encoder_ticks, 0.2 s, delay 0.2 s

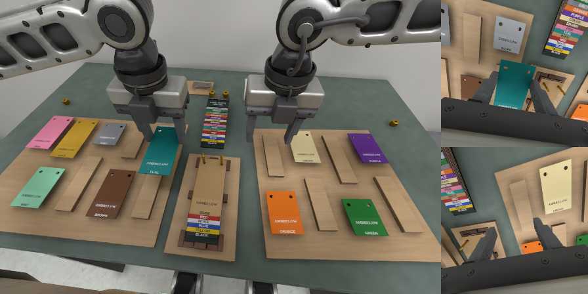R joints 108 27 -104 110 -76 79 -102, 380 -61 84, 0 1 -100, 4 -100 -1, 66. L joints 84 45 -76 123 92 -101 78, 356 146 87, 1 0 -100, 1 -100 0, 57. Torso joints 355. Base. Head 6 52. Camera 115 8 372, 62 7 -78, 11 -99 0
3276,2352,869,3300,1178,2952,882,66,3008,2556,1184,3443,3092,903,2939,57,355,0,0,2048,2119,2636

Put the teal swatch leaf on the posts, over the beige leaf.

3247,2472,829,3258,1136,2951,706,66,3007,2390,1160,3484,3089,908,3139,52,358,0,0,2048,2119,2635
